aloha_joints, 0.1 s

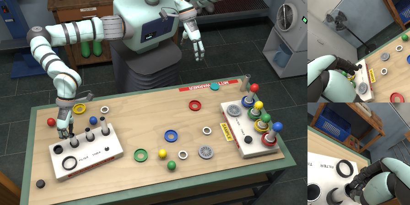R joints 130 124 -118 109 90 -83 88, 427 -581 981, 2 0 -100, 64 -76 1, 2, tips 11 34 103, 19 47 105, 5 50 106. L joints 136 33 -72 89 -132 119 -135, 459 -72 1168, 0 0 -100, -100 0 0, 81, tips 13 10 103, 18 -89 104, 3 -90 105. Torso joints 173. Base. Camera 1020 -585 1806, -52 33 -79, 53 85 0
[2.371, 0.581, -1.248, 1.548, -2.304, 2.077, -2.362, 1.00, 0.013, 0.010, 0.103, 0.018, -0.089, 0.104, 0.003, -0.090, 0.105, 2.270, 2.165, -2.060, 1.910, 1.567, -1.452, 1.543, 0.02, 0.011, 0.034, 0.103, 0.019, 0.047, 0.105, 0.005, 0.050, 0.106, 0.173, 0.000, 0.000, 0.000]

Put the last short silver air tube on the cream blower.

[2.373, 0.572, -1.252, 1.529, -2.304, 2.074, -2.371, 1.00, 0.013, 0.010, 0.103, 0.018, -0.089, 0.104, 0.003, -0.090, 0.105, 2.259, 2.155, -2.090, 1.905, 1.543, -1.409, 1.546, 0.13, 0.013, 0.024, 0.106, 0.020, 0.049, 0.105, 0.006, 0.048, 0.106, 0.172, 0.000, 0.000, 0.000]
